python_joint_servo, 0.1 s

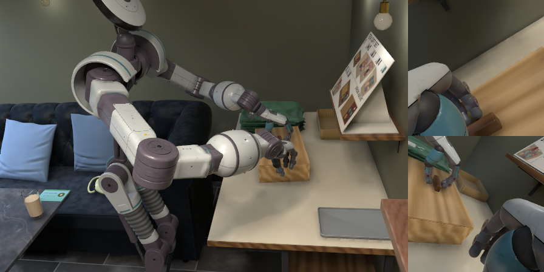R joints 81 54 -91 105 91 -28 -21, 656 -104 174, 11 20 -97, 45 86 23, 25, tips 22 35 154, 30 81 154, 6 81 154. L joints 36 50 -44 118 16 -76 60, 630 249 118, 11 4 -99, -98 -14 -11, 36, tips 22 -30 152, 30 -86 154, 6 -86 155. Torso joints 556. Base. Camera 677 -1515 1025, -21 87 -44, 98 18 -9
right.servo_j([1.419, 0.942, -1.591, 1.825, 1.594, -0.493, -0.364])
right.gripper.move(0.025)
right.move_thumb(0.022, 0.035, 0.154)
right.move_index(0.030, 0.081, 0.154)
right.move_middle(0.006, 0.081, 0.154)
left.servo_j([0.625, 0.871, -0.761, 2.067, 0.283, -1.321, 1.046])
left.gripper.move(0.036)
left.move_thumb(0.022, -0.030, 0.152)
left.move_index(0.030, -0.086, 0.154)
left.move_middle(0.006, -0.086, 0.155)
torso.move(0.556)
base.move(0.000, 0.000, 0.000)

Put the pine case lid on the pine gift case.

right.servo_j([1.420, 0.942, -1.590, 1.826, 1.593, -0.493, -0.363])
right.move_index(0.030, 0.081, 0.155)
right.move_middle(0.006, 0.082, 0.154)
left.servo_j([0.625, 0.872, -0.760, 2.070, 0.282, -1.322, 1.046])
left.gripper.move(0.042)
left.move_thumb(0.021, -0.024, 0.153)
